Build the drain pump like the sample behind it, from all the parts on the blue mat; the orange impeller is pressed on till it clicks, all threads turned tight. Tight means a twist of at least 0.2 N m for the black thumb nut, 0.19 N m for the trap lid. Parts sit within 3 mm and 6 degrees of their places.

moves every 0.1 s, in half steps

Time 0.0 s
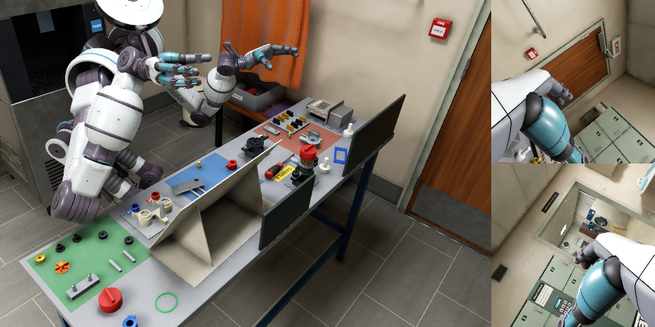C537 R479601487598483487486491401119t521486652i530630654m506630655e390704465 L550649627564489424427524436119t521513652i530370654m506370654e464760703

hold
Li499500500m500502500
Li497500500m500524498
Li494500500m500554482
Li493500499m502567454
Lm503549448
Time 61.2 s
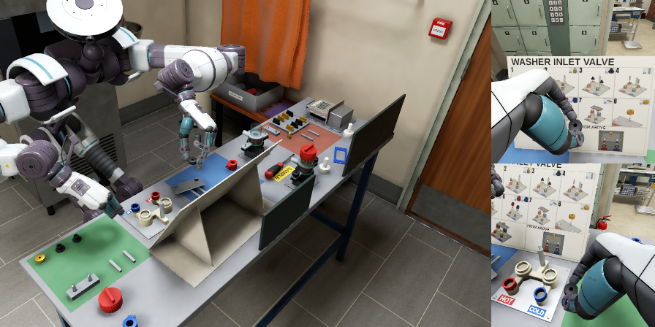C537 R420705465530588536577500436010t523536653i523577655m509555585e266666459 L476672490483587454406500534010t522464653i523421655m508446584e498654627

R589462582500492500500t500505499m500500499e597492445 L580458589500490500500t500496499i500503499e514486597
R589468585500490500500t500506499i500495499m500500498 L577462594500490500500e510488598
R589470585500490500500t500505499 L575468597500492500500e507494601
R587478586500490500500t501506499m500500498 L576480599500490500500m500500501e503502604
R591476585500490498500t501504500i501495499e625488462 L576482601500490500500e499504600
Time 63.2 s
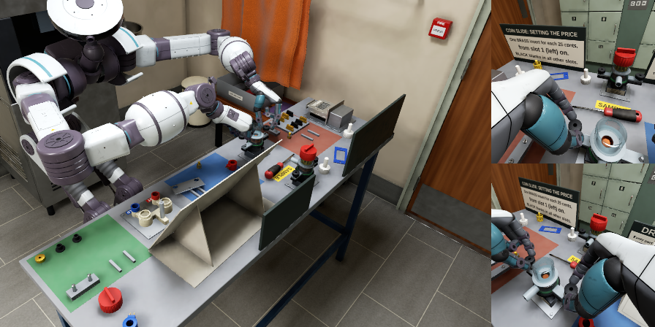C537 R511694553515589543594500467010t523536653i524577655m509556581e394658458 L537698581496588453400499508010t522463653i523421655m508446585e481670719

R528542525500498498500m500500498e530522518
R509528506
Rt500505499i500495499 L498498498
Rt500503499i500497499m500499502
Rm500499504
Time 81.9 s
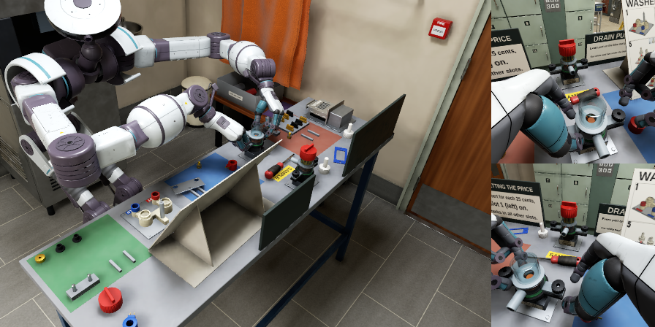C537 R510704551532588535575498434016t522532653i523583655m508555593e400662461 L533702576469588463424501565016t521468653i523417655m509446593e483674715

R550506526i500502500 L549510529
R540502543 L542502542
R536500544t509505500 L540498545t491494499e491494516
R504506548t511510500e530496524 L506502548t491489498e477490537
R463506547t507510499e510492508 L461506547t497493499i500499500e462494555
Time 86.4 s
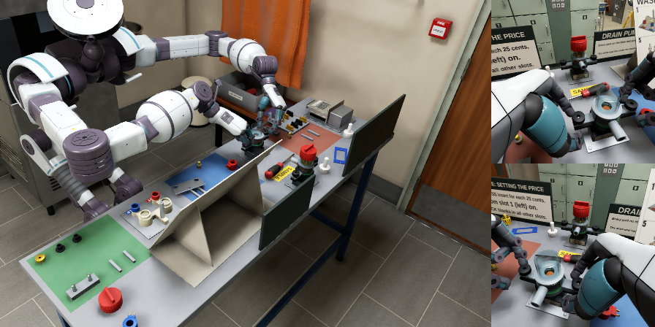C537 R513705560532588535576498435018t523533653i524590656m508555593e406662466 L536703585470587462423501564018t521467653i522411655m509446593e479673722

R512498479t498499500i499492499 L510502478i501507499
R505498495i499497500
Ri499500500 Li500501500
Ri500501500
hold
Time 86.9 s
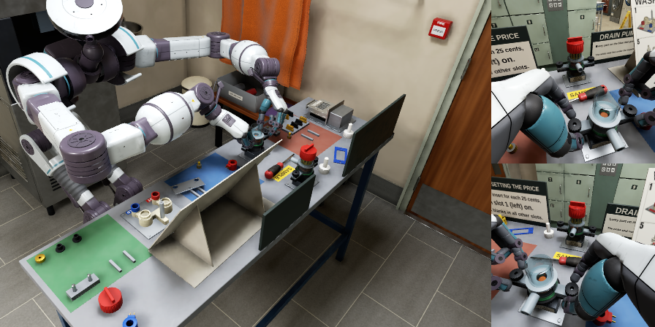C537 R514704557532588535575499434016t522532653i523583655m508555593e405662465 L537703581469587462424501565016t521467653i523417655m509446593e481674719

hold
L502500498
R500500498 L499498496
hold
L500500498
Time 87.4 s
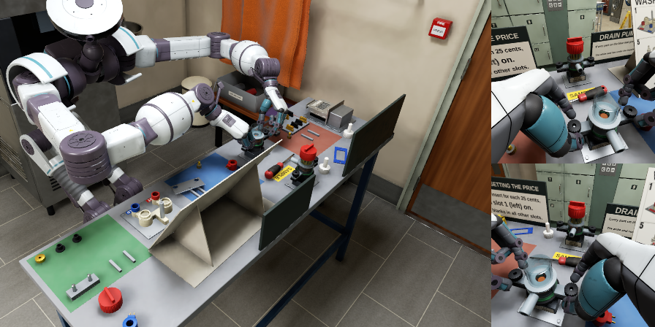C537 R515705556532588535575499434016t522532653i523583655m508555593e405662465 L537703581469587462424501565016t521467653i523417655m509446593e481674719

hold
hold
R471500496 L469500496
R451502490 L449500488
R485500468e474498481 L483498469
R538498457e495496497 L538498455
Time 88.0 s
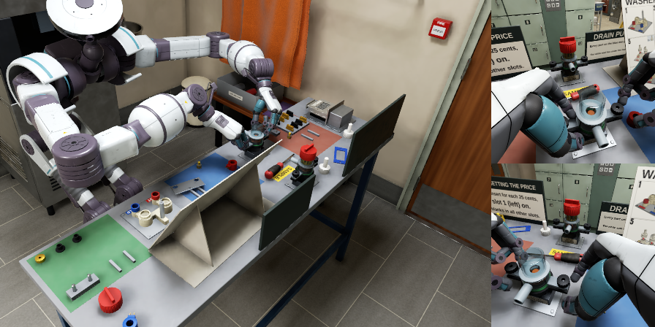C537 R509704553532588534575498434017t522532653i523584655m508555593e400662462 L531703578469587462424501565016t521467653i523416655m509446593e481674719

R558502484e519494514 L558504484
R548506525 L548508525
R538498545 L540500547
R535502550t510503501 L539498549t491496499
R504506560t517503502e532498526 L510502557t488495499
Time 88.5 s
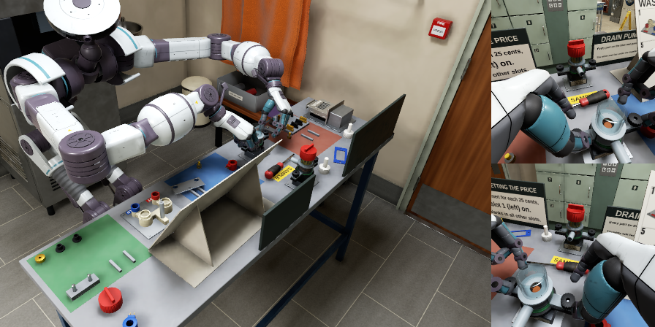C537 R519703554531589534575499434018t502531650i523584655m508555593e406662466 L541702579469587462424501565020t532471654i523416655m509446593e483675716

R471510567t521503503e517500513 L469514558t486494499
R459508529t522507501e495500497 L452512522t490497499
R461498478t504501500e470502476 L460496476t499500500
R487496456t498499500e473500479 L487492456e517498476
R511504463i499495499e490502492 L506498460t504502501e519500472
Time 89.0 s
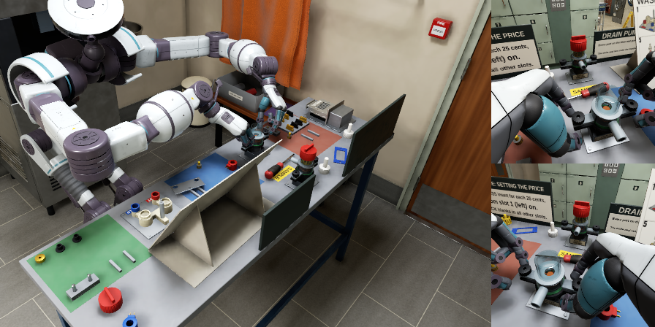C537 R513704561532588534576498435018t527533654i524589656m508555593e406662466 L536703586470587462423501564018t518466653i522411655m509446593e479674722

R512500479i499494499 L510498478t502501500i501506499e512500481
Li500502500e505502493
Rt499500500i500499500
Ri500501500
hold
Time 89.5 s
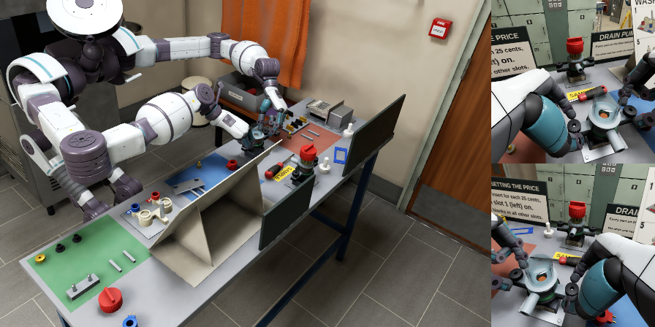C537 R515705557532588534575499434016t522532654i523583655m508555593e405662465 L537703581469587462424501565016t521468653i523417655m509446593e481674719

hold
R502502498500480500500t500499500i500501500 L498502502500482500500t500501500i500499500
R506504501500462500500 L497504507500462500500
R505502497500454500500e471504479 L495504505500452500500
R504500497500454500500 L494500501500456500500
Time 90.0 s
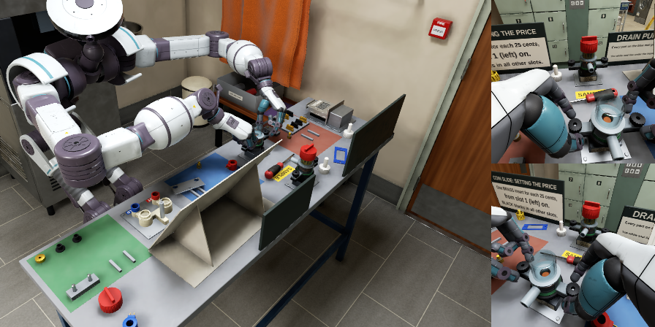C537 R515705557523589540587499452017t521532654i523584655m508555593e401663462 L537704581477587457412500547017t521468653i523416655m509446593e479673722

R502498498502470500500 L498500500500472500500
Rt500503500i500498500 L500500500t500499500i500503500
Rt500507500i500495500 L500500500t500496500i500506500
R500500500500500500500
R500500500t500506500i500495500 Lt500496500i501506500
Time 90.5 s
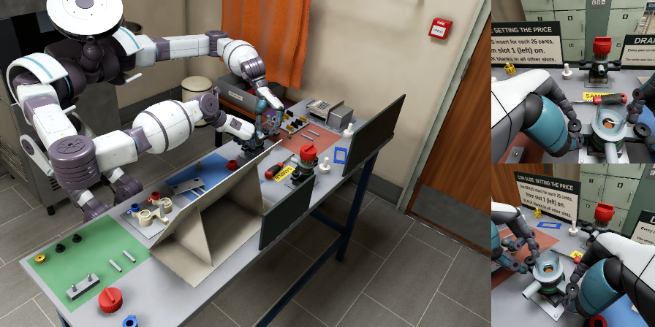C537 R515705556518589543593499464011t521536654i523581655m508555593e399663460 L537704581482587454407500536012t521466653i523420655m509446593e479673722

Rt500500499i501495500 L500500500t500496500i500502499
Rt500502499i500499500
Rt501518495i502485495m500500498 Lt502486496i503517495m500500499
Rt503534488i505471488m500499496 Lt503471490i505532488m500501496
R500500500500502500500t506545480i508460480 L500500500500502500500t505459482i508543480
R498500500500514500500i508461481m500500496 L502500500500514500500m500500496
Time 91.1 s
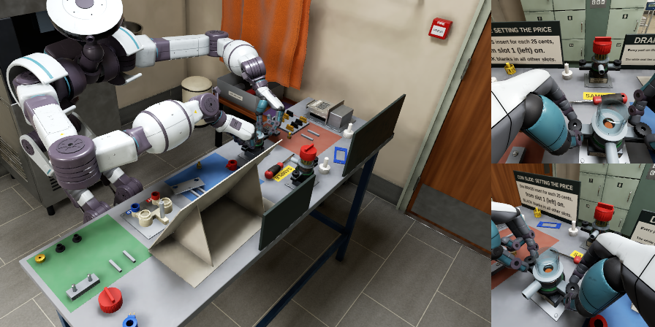C537 R515705557518589543593499463007t521538653i524577654m508554590e399663461 L537704581482587454407500536007t521462653i523423655m509446590e479673722

R498500500500528500500m500500496e514494509 L502500498500528500500m500500496e503494495
R498500500500534500500m500500496 L504500497500534500500m500500496
R498500500500536500500m500500496 L503500495500536500500i508542479m500500496
R498500500500536498500 L503500495500536500500
R498500498498536498500t510542481m500500496e529490522 L504500497498536500500m500500496
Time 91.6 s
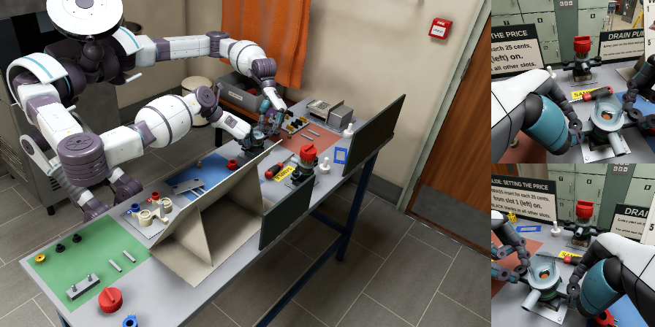C537 R515705557530588537579499438005t517540652i524577654m509554584e404663464 L537704581471587461421501561007t524462653i524424655m509446584e480674720

R498502498498536500500 L501498496498536500500
R498502498498536500500t512541482m500500496 L501498496500536500500i508541480m500500497
R498502498498536500500 L501498496500536500500t500460482m500499498
R497502496498538500500t514541482m500501498e538492533 L501498496500536500500
R498502498498538498500 L501498496500538502500m500498498
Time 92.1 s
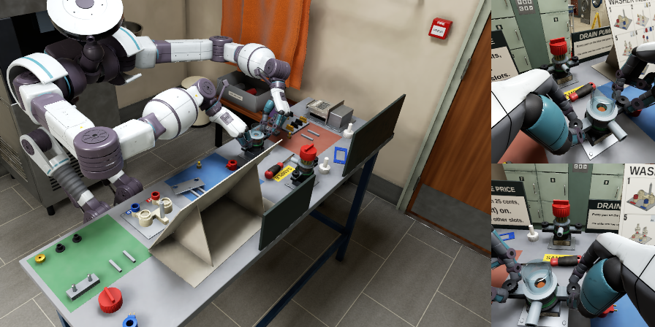C537 R515705557540588526556500417005t516540652i524577655m509555579e412661471 L538704581461587471443503582007t526462653i524424655m509445580e484677713

R498502498498538498500 L501498496500538502500e524504456
R498502498498538500500 L499498494502538500500
R498502498498536500500t515542481 L499498494502534500500
R497502496498524500500 L499498496502522502500
Rt517541482 L498498498500510502500
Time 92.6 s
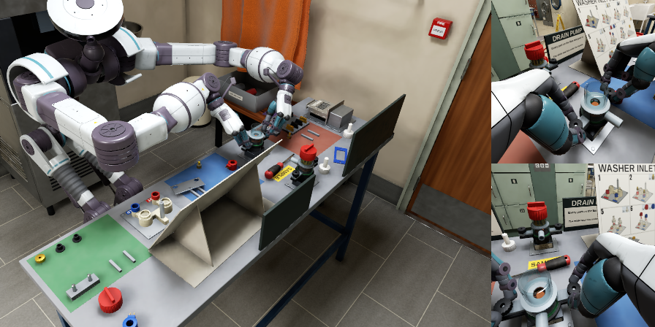C537 R515705558546588515531500405005t514540652i524577655m509555579e420662480 L538704580455588483469503595008t527463653i524424655m509444578e489678703

Lt497459482
Rt518541481
Rt514532488i504470487 Lt497469488i506532486
R499500496t505511497i501489497 L500500498t498489497i502511497
R505496497500502498500t498499500i496501500e500490500 L502502498500500500500t500501500i500499500
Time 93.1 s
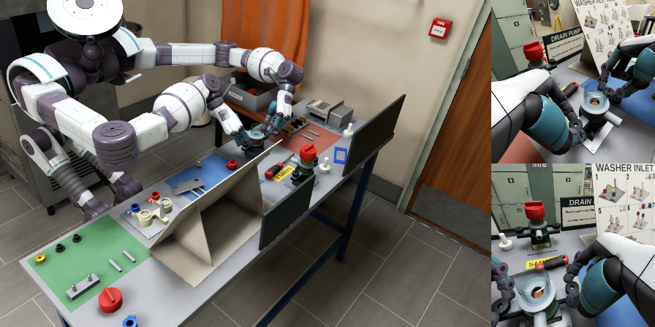C537 R514705557545588514530500405004t517541652i536575655m509555579e421662480 L538704580455587483469503595008t527463653i524424655m509444578e490679703

R507500496500500500500 L502504498
R501502496500494500500t501500500i497503500 L500502500500494500500i500499500
R499504494498468500500t502501500i499502500 L497500505502468502500t499499500i500499500
R500504492498440500500t502499500i498504500e438502437 L494498509502440502500t499501499i499497500
R500502490498428500500t503493500i497507500m500499504e424500428 L491496508502428500500t498504499i499493500m500502503
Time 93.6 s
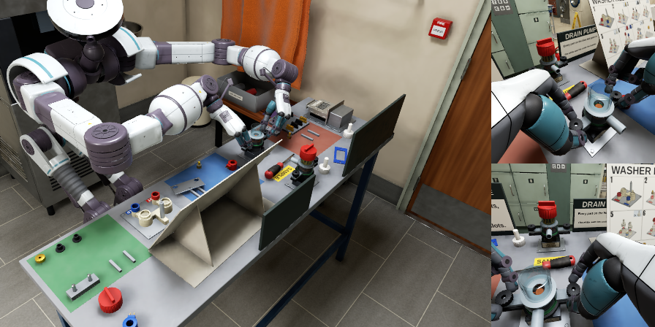C537 R515705557541588522549499413011t515536653i525580655m509555579e415661474 L538704580458587474449501586013t527466653i523421655m509444578e486677710

R500500492500428500500t506493500i498505500m500500507e428504438 L491496506500430498500t496505499i499492499m500501505
R505500495502432500500t506495500m500500507e436508448 L493498506500434498500t496503500i499494500m500501510
R507502496502434500500t504499501i499500500m500500508 L493504506500436500500t497500500i500498500m500501509
R507500496502436500500m500500507 L495502503500440500500t498499501m500500507e486504521
R504498497502456500500m500499504 L496500501500460500500i500502500
